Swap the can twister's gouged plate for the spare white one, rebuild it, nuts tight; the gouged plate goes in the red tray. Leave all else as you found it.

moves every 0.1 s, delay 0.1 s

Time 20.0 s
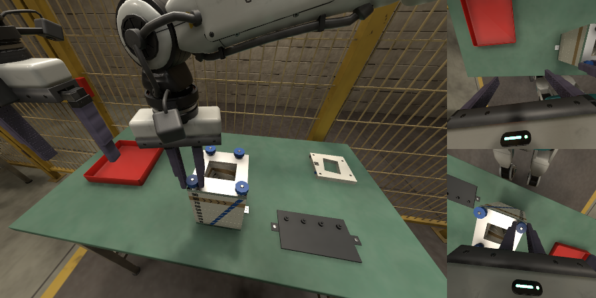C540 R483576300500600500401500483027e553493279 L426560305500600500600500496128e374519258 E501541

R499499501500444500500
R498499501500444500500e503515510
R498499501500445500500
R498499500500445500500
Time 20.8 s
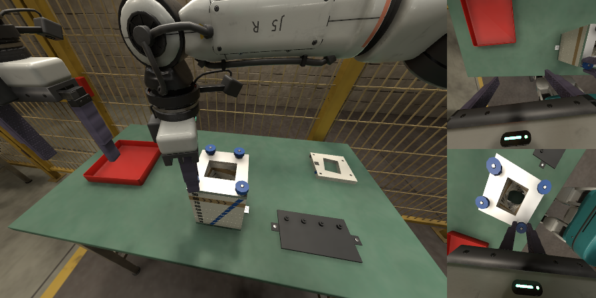C541 R483576300500600500526500404027e557506289 L426560305500600500600500496128e374519258 E501541

R498499499500445500500
R498499499500445500500e499510505
R498499499500444500500
R499499499500444500500
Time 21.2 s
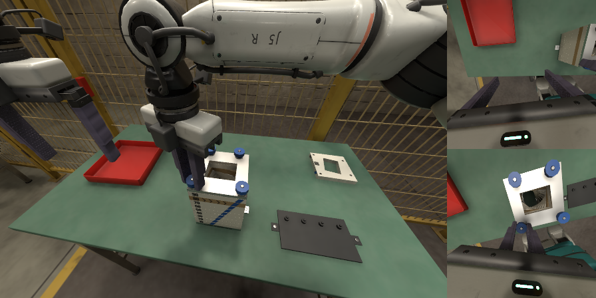C541 R483576300500600500589500455027e557512292 L426560305500600500600500496128e374519258 E501541

R499499499500445500500
R499499499500445500500
R499499499500444500500
R499499499500448500513e499506502
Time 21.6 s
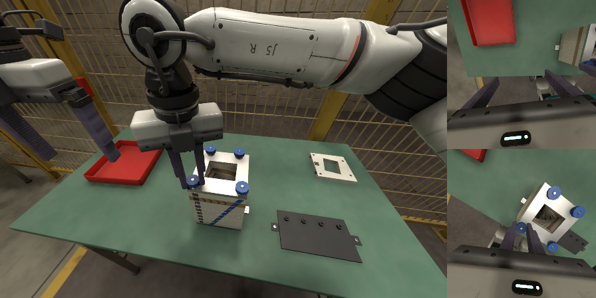C541 R483576300500600500593500536027e557518294 L426560305500600500600500496128e374519258 E501541

R500499499500468500500
R500499499500488500500
R500500500
R500501500500504500500
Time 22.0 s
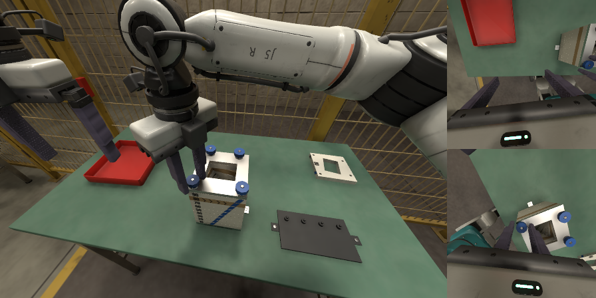C540 R482576300500600500564500577040e557520295 L426560305500600500600500496128e374519258 E501541

R500500500500525500500
R500500500500546500500
R500500500500556500500
R500500500500558500500
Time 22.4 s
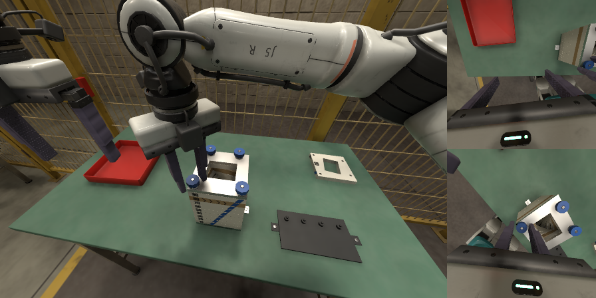C540 R482576300500600500587500550040e557518294 L426560305500600500600500496128e374519258 E501541

R500500500500558500500e501486494
R500500500500558500500
R500499500500558501500
R500500500500557501500
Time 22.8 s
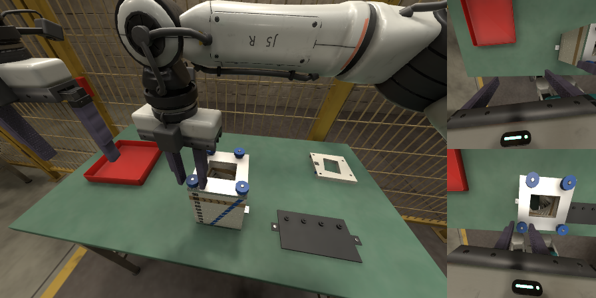C540 R482575300500600501594500465040e557512292 L426560305500600500600500496128e374519258 E501541

R501500500500557500500e500486493
R500500500499558500500
R499500500500558501500
R500500500500557500500e499484491
